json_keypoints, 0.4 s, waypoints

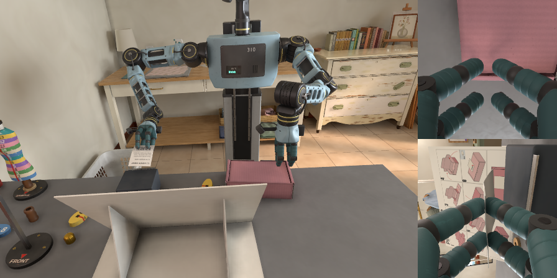R 499 -376 897, 98 10 -17, -17 -2 -99, 0, tips 19 -8 130, 19 4 131, -19 6 130, -19 -6 131. L 578 117 890, 0 1 -100, -100 3 0, 7, tips 18 12 131, 19 -11 131, -19 -11 131, -19 12 131. Base. Camera 1250 -34 1332, -88 -11 -47, -9 99 -6
{"right": {"points": [381.5, -388.1, 916.9, 500.8, -376.2, 906.6, 497.5, -376.7, 886.9], "thumb": [18.5, -7.8, 129.9], "index": [18.6, 3.9, 131.1], "middle": [-18.6, 5.9, 130.4], "ring": [-18.6, -5.9, 130.5]}, "left": {"points": [577.4, 115.8, 1009.8, 564.3, 117.1, 889.8, 591.2, 116.2, 889.9], "thumb": [18.3, 11.9, 131.1], "index": [18.6, -11.2, 131.0], "middle": [-18.6, -11.2, 130.7], "ring": [-18.6, 11.7, 130.9]}, "base": [0.0, 0.0, 0.000]}

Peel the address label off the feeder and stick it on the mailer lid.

{"right": {"points": [400.2, -281.8, 951.6, 516.9, -269.1, 924.8, 510.9, -269.7, 905.7], "thumb": [18.5, -1.9, 127.5], "index": [18.6, -7.7, 124.9], "middle": [-18.6, -6.0, 124.6], "ring": [-18.6, 5.7, 125.0]}, "left": {"points": [577.7, 115.8, 1009.7, 564.5, 117.1, 889.7, 591.7, 116.2, 889.8], "thumb": [18.2, 11.8, 130.8], "index": [18.6, -11.5, 131.1], "middle": [-18.6, -11.3, 130.9], "ring": [-18.6, 11.8, 131.0]}}
